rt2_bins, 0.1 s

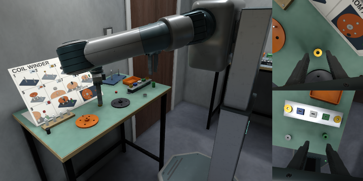R 394 -8 125, 0 0 -100, 1 -100 0, 48. L 523 348 37, 0 0 -100, 78 -62 1, 48. Base. Camera -195 936 514, 55 -71 -43, -80 -60 -3

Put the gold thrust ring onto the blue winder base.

0 128 128 128 128 128 128 159 128 129 122 128 128 128 160 128 128 128
